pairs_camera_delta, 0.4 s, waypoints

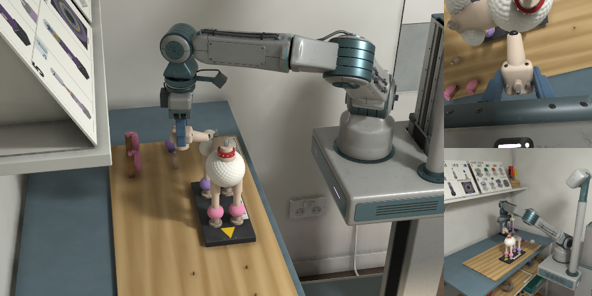R -91 -29 1530, -1 85 53, -1 53 -85, 43. Camera 1037, 0 -85 -53

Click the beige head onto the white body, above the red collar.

position x=+40 y=-34 z=-32 rotation rx=-0.5 ry=+30.4 rz=+18.4 grip=-10
